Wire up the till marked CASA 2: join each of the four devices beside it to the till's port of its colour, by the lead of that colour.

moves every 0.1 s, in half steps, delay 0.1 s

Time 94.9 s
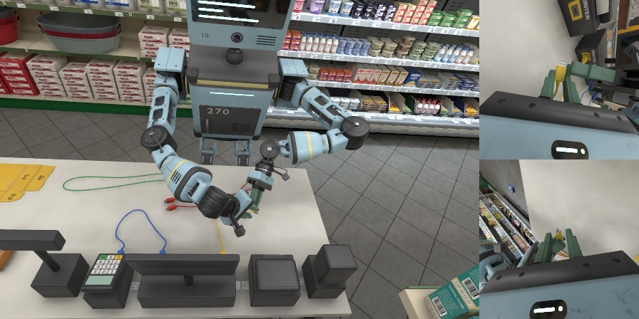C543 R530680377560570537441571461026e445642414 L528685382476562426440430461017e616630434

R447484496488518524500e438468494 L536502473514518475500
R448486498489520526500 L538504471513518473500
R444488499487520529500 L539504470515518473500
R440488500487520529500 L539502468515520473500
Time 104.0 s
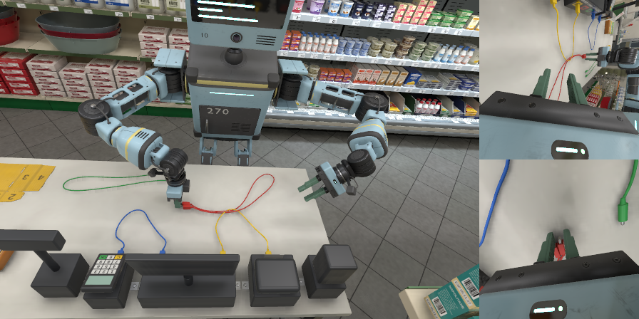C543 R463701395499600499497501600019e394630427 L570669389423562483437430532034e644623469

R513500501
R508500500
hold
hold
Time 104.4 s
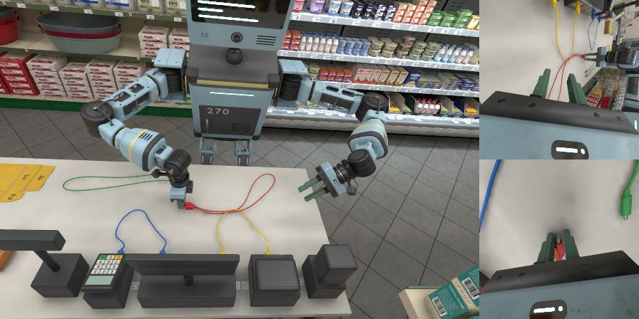C543 R465701395499600499497501600019e396631425 L570669389423562483437430532034e644623469

hold
R499498498500500500495
R498498494500500500481
hold
hold
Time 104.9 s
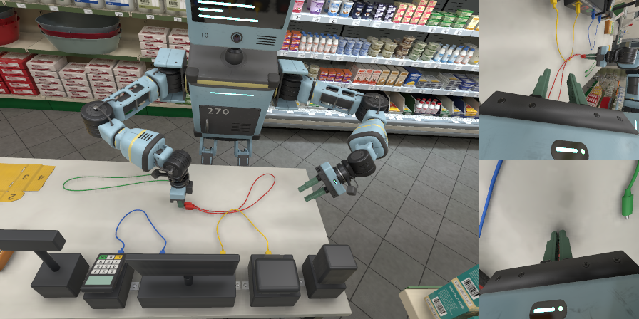C543 R465701394499600499497501600003e396631425 L570669389423562483437430532034e644623469

hold
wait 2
R487500504
R474500509
R468500511e475492515
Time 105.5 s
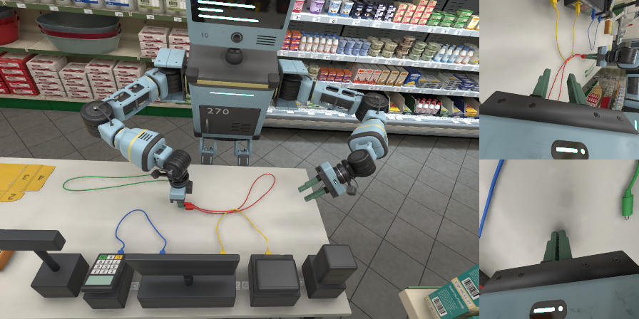C543 R464701395499600499497501600003e395631426 L570669389423562483437430532034e644623469

R472500510500500500521
R483498507
hold
R500500500
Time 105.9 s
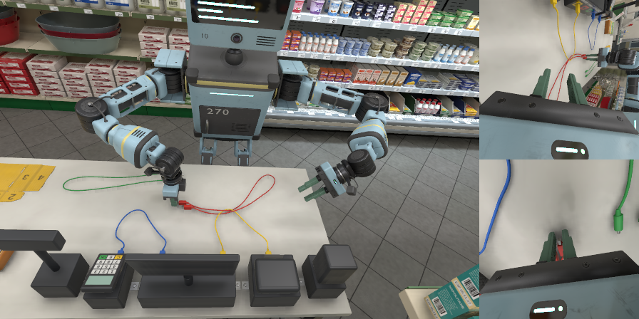C543 R458701397499600499497501600020e390630429 L570669389423562483437430532034e644623469

L500500500
hold
hold
R512502499502498499500
R522502496502494499500
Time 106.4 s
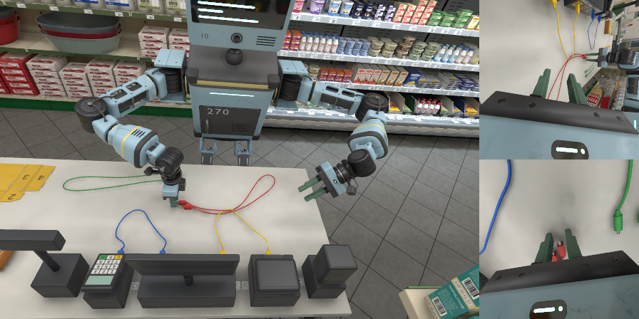C543 R459701397499600499497501600024e390630429 L570669389423562483437430532034e644623469

R518502497
R510502499500498500500
hold
hold
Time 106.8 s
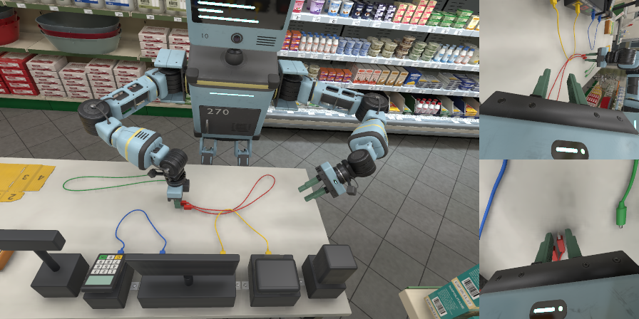C543 R462701396500600500494500600024e393631427 L570669389423562483437430532034e644623469

R500500500500500500476
hold
hold
hold
